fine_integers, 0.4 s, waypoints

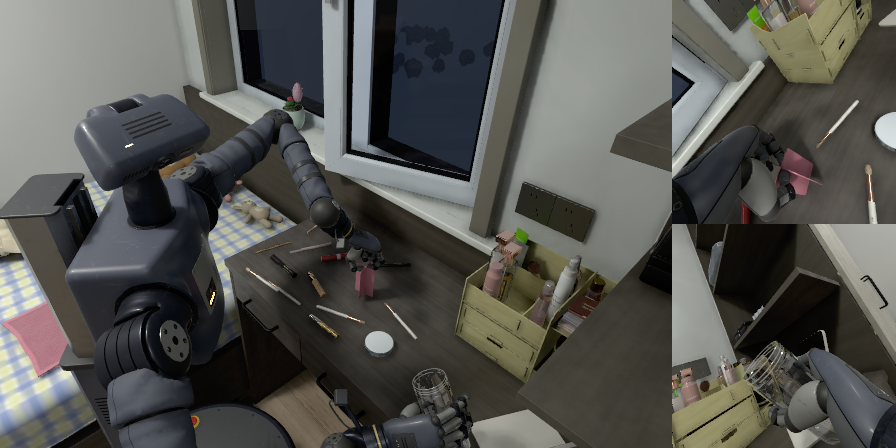R 558 -203 134, 78 62 -14, 59 -62 52, 36, tips 15 21 125, 20 81 127, 4 64 126, -13 78 121, -28 83 109. L 474 222 87, 1 0 -100, -99 -13 -1, 1, tips 18 -34 107, 19 -55 109, 6 -44 65, -9 -41 59, -21 -40 53. Base. Camera 302 -675 880, 8 81 -57, 99 -10 0
55821,-20299,13419,-18949,-13360,-20090,3632,1480,2106,12537,2009,8105,12739,446,6370,12571,-1273,7813,12141,-2758,8278,10898,47376,22177,8735,-23580,20730,-88,52,1765,-3402,10667,1913,-5482,10859,629,-4426,6526,-939,-4070,5858,-2102,-4023,5287,0,0,0

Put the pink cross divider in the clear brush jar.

54675,-14268,13474,-21374,-12648,-21802,2106,1452,5384,11736,2048,7044,12806,441,5271,12075,-1295,8009,12198,-2671,7542,10994,47428,18940,15668,-24684,20550,-1041,0,1771,-3699,10469,1912,-5180,10657,629,-4426,6726,-1039,-4170,5958,-2102,-4023,5387,-4,0,0
